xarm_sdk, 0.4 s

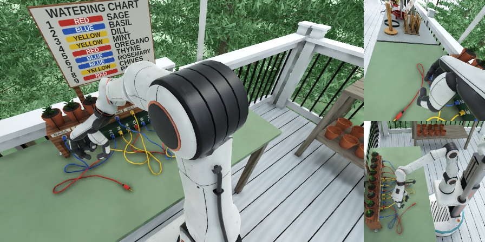R 503 192 160, -27 9 -96, 58 81 -8, 10, tips 24 44 155, 25 89 156, 9 62 105, -14 57 94, -31 55 85. Base. Head -33 44. Camera 10 112 721, 61 -39 -69, -54 -84 0
arm.set_servo_cartesian([502.8, 192.4, 159.6, -175.1, -15.8, 143.3])
arm.set_gripper_position(64)
arm.move_thumb(24.1, 44.0, 154.7)
arm.move_index(24.7, 89.2, 156.3)
arm.move_middle(8.8, 61.8, 105.3)
arm.move_ring(-14.0, 56.8, 94.0)
arm.move_little(-30.6, 55.4, 84.6)
base.move(0.0, 0.0, 0.0)
head.move(-32.7, 43.9)

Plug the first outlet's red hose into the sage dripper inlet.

arm.set_servo_cartesian([476.7, 176.8, 126.0, -175.5, -19.4, 169.4])
arm.move_thumb(24.0, 44.1, 154.7)
arm.move_index(24.3, 89.2, 155.9)
arm.move_middle(8.7, 62.2, 105.5)
arm.move_ring(-14.1, 57.2, 93.7)
arm.move_little(-30.1, 55.2, 84.1)
base.move(0.1, -0.1, 0.0)
